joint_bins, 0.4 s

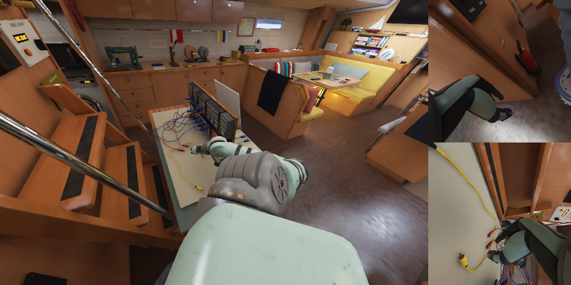R joints -38 45 26 115 46 -40 -23, 265 -588 921, 23 -63 -74, 94 33 1, 11, tips 13 23 104, 13 56 105, 5 36 62. L joints -27 31 -25 73 5 2 18, 130 338 590, 0 0 -100, -99 17 0, 13, tips 13 -21 105, 13 -57 105, 5 -37 62. Torso joints 332. Base. Head -72 40. Camera 38 -82 1471, 20 -73 -66, -95 -30 4

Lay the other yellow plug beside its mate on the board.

130 140 119 101 136 155 110 33 128 128 128 128 128 128 128 128 128 128 128 128 128 128 128 128 40 128 128 128 128 128 128 128 128 128 128 128 128 128 128 128
